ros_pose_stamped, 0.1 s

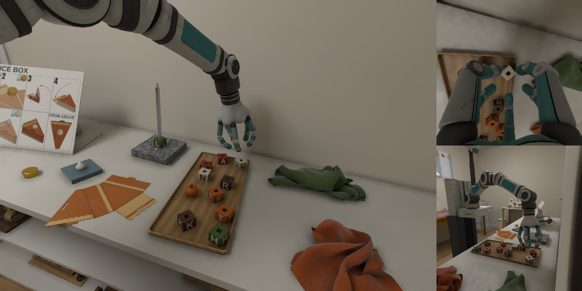R 726 -381 98, 12 -26 -96, -76 -65 8, 53, tips 0 -34 147, 33 -11 147, 20 28 147, -21 28 147, -33 -11 147. Base. Camera 34 -447 431, 87 17 -45, 23 -97 7
pose: {position: {x: 0.7260, y: -0.3815, z: 0.0984}, orientation: {x: 0.901, y: -0.408, z: 0.111, w: 0.095}}
gripper: {position: 0.0528}
thumb: {thumb_x: 0.0000, thumb_y: -0.0343, thumb_z: 0.1467}
index: {index_x: 0.0326, index_y: -0.0105, index_z: 0.1467}
middle: {middle_x: 0.0205, middle_y: 0.0277, middle_z: 0.1467}
ring: {ring_x: -0.0205, ring_y: 0.0277, ring_z: 0.1468}
little: {little_x: -0.0330, little_y: -0.0106, little_z: 0.1468}
base: {forward: 0.0000, left: 0.0000, turn_left: 0.000}

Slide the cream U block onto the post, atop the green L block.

pose: {position: {x: 0.7263, y: -0.3867, z: 0.0908}, orientation: {x: 0.901, y: -0.408, z: 0.110, w: 0.098}}
gripper: {position: 0.0531}
thumb: {thumb_x: 0.0000, thumb_y: -0.0344, thumb_z: 0.1467}
index: {index_x: 0.0327, index_y: -0.0110, index_z: 0.1467}
middle: {middle_x: 0.0210, middle_y: 0.0285, middle_z: 0.1467}
ring: {ring_x: -0.0207, ring_y: 0.0277, ring_z: 0.1468}
little: {little_x: -0.0335, little_y: -0.0106, little_z: 0.1465}
base: {forward: -0.0001, left: -0.0001, turn_left: 0.000}
